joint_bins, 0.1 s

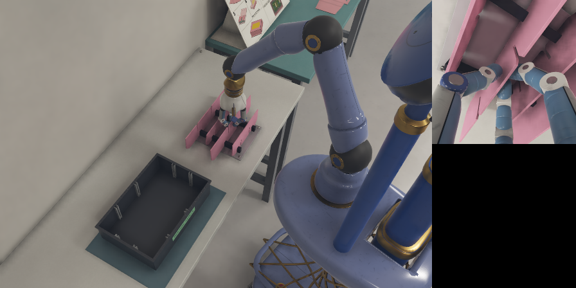R joints 11 26 16 114 -11 41 -2, 475 20 63, 0 0 -100, 97 24 0, 7, tips 0 -11 147, 10 6 147, -10 6 147. Torso joints 553. Camera -152 764 1197, 42 -44 -79, -72 -69 0

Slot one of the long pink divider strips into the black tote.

128 128 128 128 128 128 128 0 128 128 128 127 128 127 125 130 127 128
